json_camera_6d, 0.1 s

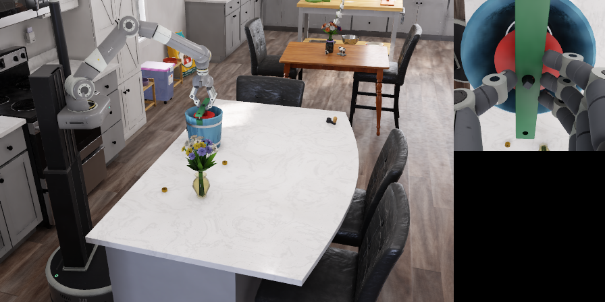R -126 -258 2659, 1 89 46, 98 7 -16, 28, tips 0 -28 175, 30 24 178, 0 24 178, -30 24 178. Base. Camera 1234, -1 -89 -46
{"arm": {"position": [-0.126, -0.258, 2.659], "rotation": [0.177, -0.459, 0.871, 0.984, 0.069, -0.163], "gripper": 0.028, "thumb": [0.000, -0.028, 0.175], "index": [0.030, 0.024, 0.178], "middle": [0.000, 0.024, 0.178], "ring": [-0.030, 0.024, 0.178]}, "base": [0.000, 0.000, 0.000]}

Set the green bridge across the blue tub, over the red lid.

{"arm": {"position": [-0.126, -0.254, 2.661], "rotation": [0.177, -0.460, 0.870, 0.984, 0.069, -0.164], "gripper": 0.013, "thumb": [0.000, -0.005, 0.167], "index": [0.030, 0.011, 0.174], "middle": [0.000, 0.013, 0.175], "ring": [-0.030, 0.014, 0.174]}, "base": [0.000, 0.000, -0.001]}
